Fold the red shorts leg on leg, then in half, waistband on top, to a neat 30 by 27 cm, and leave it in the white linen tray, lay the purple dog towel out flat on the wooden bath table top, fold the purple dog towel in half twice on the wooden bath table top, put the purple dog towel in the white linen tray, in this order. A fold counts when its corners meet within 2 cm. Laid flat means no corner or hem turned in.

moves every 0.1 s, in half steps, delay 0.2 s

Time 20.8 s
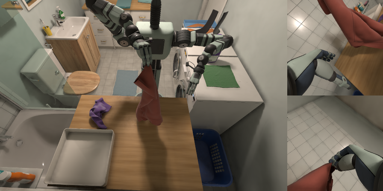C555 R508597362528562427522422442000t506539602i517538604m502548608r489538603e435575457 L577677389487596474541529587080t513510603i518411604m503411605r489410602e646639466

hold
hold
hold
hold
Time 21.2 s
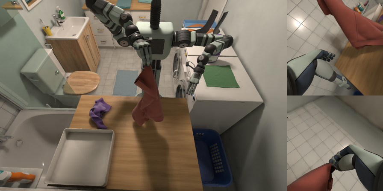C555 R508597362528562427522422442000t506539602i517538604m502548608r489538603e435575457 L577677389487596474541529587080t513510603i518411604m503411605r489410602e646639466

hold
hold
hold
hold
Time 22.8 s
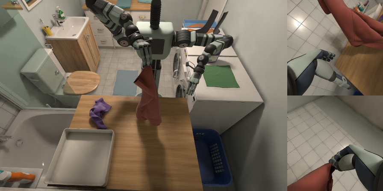C555 R508597362528562427522422442000t506539602i517538604m502548608r489538603e435575457 L577677389487596474541529587080t513510603i518411604m503411605r489410602e646639466

hold
hold
hold
hold
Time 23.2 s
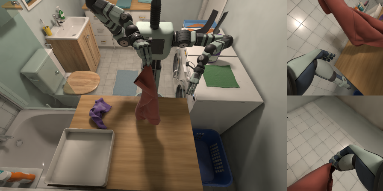C555 R508597362528562427522422442000t506539602i517538604m502548608r489538603e435575457 L577677389487596474541529587080t513510603i518411604m503411605r489410602e646639466

hold
hold
hold
hold
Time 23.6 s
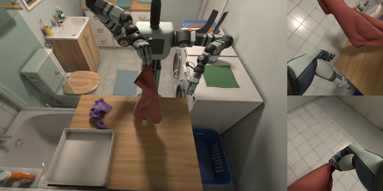C555 R508597362528562427522422442000t506539602i517538604m502548608r489538603e435575457 L577677389487596474541529587080t513510603i518411604m503411605r489410602e646639466

hold
hold
hold
hold
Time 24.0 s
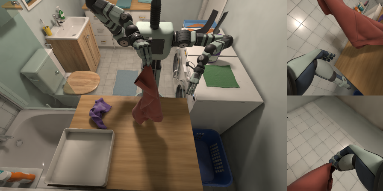C555 R508597362528562427522422442000t506539602i517538604m502547608r489538603e435575457 L577677389487596474541529587080t513510603i518411604m503411605r489410602e646639466

hold
hold
hold
hold
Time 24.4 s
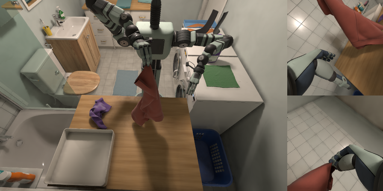C555 R508597362528562427522422442000t506539602i517538604m502547608r489538603e435575457 L577677389487596474541529587080t513510603i518411604m503411605r489410602e646639466

hold
hold
hold
hold
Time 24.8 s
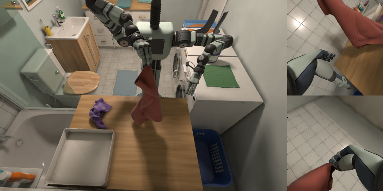C555 R508597362528562427522422442000t506539602i517538604m502548608r489538603e435575457 L577677389487596474541529587080t513510603i518411604m503411605r489410602e646639466

hold
hold
hold
hold
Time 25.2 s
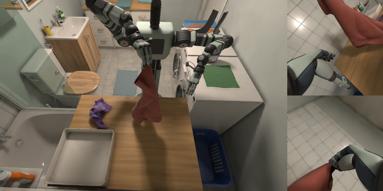C555 R508597362528562427522422442000t506539602i517538604m502548608r489538603e435575457 L577677389487596474541529587080t513510603i518411604m503411605r489410602e646639466

hold
hold
hold
hold
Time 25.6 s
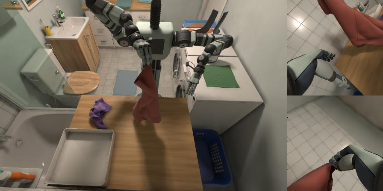C555 R508597362528562427522422442000t506539602i517538604m502548608r489538603e435575457 L577677389487596474541529587080t513510603i518411604m503411605r489410602e646639466

hold
hold
hold
hold
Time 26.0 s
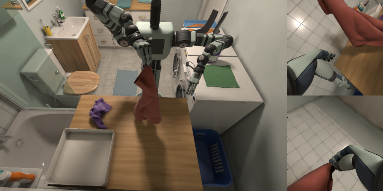C555 R508597362528562427522422442000t506539602i517538604m502548608r489538603e435575457 L577677389487596474541529587080t513510603i518411604m503411605r489410602e646639466

hold
hold
hold
hold
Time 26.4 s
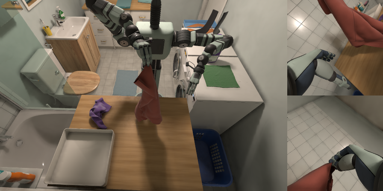C555 R508597362528562427522422442000t506539602i517538604m502548608r489538603e435575457 L577677389487596474541529587080t513510603i518411604m503411605r489410602e646639466

hold
hold
hold
hold
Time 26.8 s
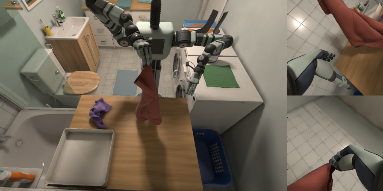C555 R508597362528562427522422442000t506539602i517538604m502548608r489538603e435575457 L577677389487596474541529587080t513510603i518411604m503411605r489410602e646639466

hold
hold
hold
hold
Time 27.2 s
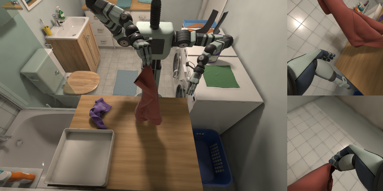C555 R508597362528562427522422442000t506539602i517538604m502548608r489538603e435575457 L577677389487596474541529587080t513510603i518411604m503411605r489410602e646639466

hold
hold
hold
hold
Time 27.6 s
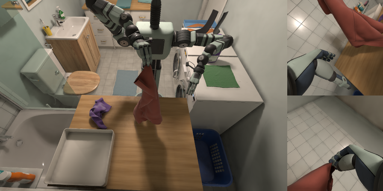C555 R508597362528562427522422442000t506539602i517538604m502548608r489538603e435575457 L577677389487596474541529587080t513510603i518411604m503411605r489410602e646639466

hold
hold
hold
hold
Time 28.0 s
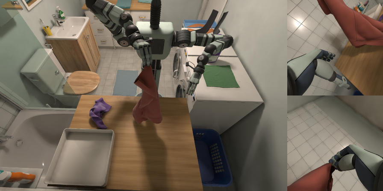C555 R508597362528562427522422442000t506539602i517538604m502547608r489538603e435575457 L577677389487596474541529587080t513510603i518411604m503411605r489410602e646639466

hold
hold
hold
hold
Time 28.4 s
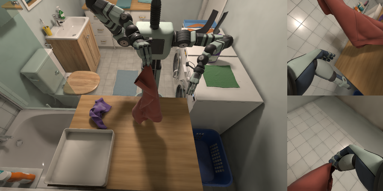C555 R508597362528562427522422442000t506539602i517538604m502547608r489538603e435575457 L577677389487596474541529587080t513510603i518411604m503411605r489410602e646639466

hold
hold
hold
hold
hold
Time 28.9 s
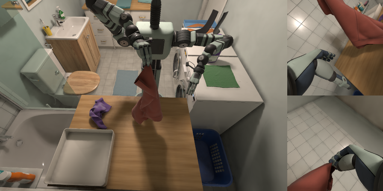C555 R508597362528562427522422442000t506539602i517538604m502547608r489538603e435575457 L577677389487596474541529587080t513510603i518411604m503411605r489410602e646639466

hold
hold
hold
hold
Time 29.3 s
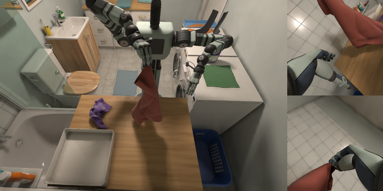C555 R508597362528562427522422442000t506539602i517538604m502547608r489538603e435575457 L577677389487596474541529587080t513510603i518411604m503411605r489410602e646639466

hold
hold
hold
hold
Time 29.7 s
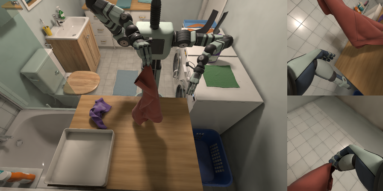C555 R508597362528562427522422442000t506539602i517538604m502548608r489538603e435575457 L577677389487596474541529587080t513510603i518411604m503411605r489410602e646639466

hold
hold
hold
hold
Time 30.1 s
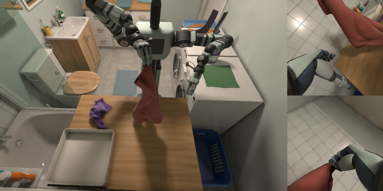C555 R508597362528562427522422442000t506539602i517538604m502548608r489538603e435575457 L577677389487596474541529587080t513510603i518411604m503411605r489410602e646639466

hold
hold
hold
hold
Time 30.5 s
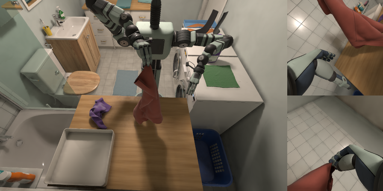C555 R508597362528562427522422442000t506539602i517538604m502548608r489538603e435575457 L577677389487596474541529587080t513510603i518411604m503411605r489410602e646639466

hold
hold
hold
hold
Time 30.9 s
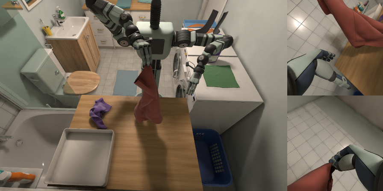C555 R508597362528562427522422442000t506539602i517538604m502547608r489538603e435575457 L577677389487596474541529587080t513510603i518411604m503411605r489410602e646639466

hold
hold
hold
hold
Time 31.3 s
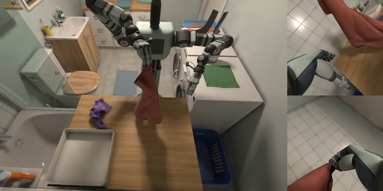C555 R508597362528562427522422442000t506539602i517538604m502548608r489538603e435575457 L577677389487596474541529587080t513510603i518411604m503411605r489410602e646639466

hold
hold
hold
hold
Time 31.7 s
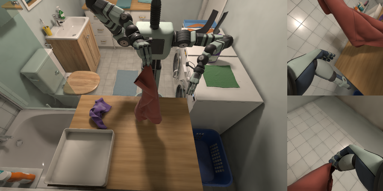C555 R508597362528562427522422442000t506539602i517538604m502548608r489538603e435575457 L577677389487596474541529587080t513510603i518411604m503411605r489410602e646639466

hold
hold
hold
hold
